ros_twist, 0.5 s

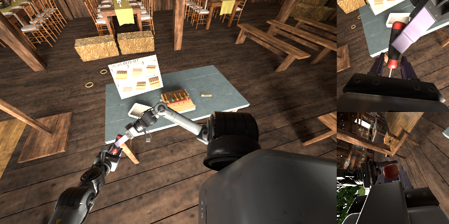R 476 -275 211, 68 65 -34, 21 -61 -76, 32. L 491 -242 183, 17 -76 -63, -96 3 -29, 44. Head -80 53. Camera 173 -73 819, 11 -59 -80, -98 -18 0

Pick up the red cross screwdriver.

right_twist: {linear: {x: 0.000, y: 0.000, z: 0.000}, angular: {x: 0.00, y: 0.00, z: 0.00}}
right_gripper: {position: 0.000}
left_twist: {linear: {x: 0.000, y: 0.001, z: 0.000}, angular: {x: 0.00, y: 0.01, z: 0.00}}
left_gripper: {position: 0.000}
head: {pan: 0.00, tilt: 0.00}
